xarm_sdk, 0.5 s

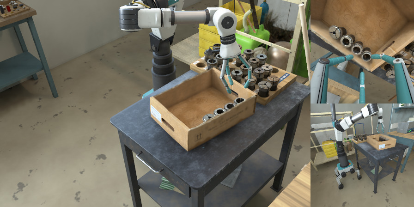R 703 -233 947, 24 2 -97, 1 100 2, 67, tips 0 -40 200, 35 20 199, -35 20 199. Base. Camera 1325 -1201 1771, -60 50 -62, 68 73 -8
arm.set_servo_cartesian([703.1, -233.3, 946.9, 178.7, 14.0, 179.2])
arm.set_gripper_position(328)
arm.move_thumb(0.0, -40.1, 199.5)
arm.move_index(35.1, 19.8, 199.1)
arm.move_middle(-34.6, 20.2, 199.5)
base.move(0.0, 0.0, 0.0)

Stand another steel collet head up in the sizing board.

arm.set_servo_cartesian([688.4, -361.8, 937.2, 178.8, 14.1, 194.4])
arm.set_gripper_position(329)
arm.move_thumb(0.0, -39.7, 199.2)
arm.move_index(35.4, 19.9, 199.2)
arm.move_middle(-34.8, 19.7, 199.4)
base.move(0.0, -0.3, 0.0)
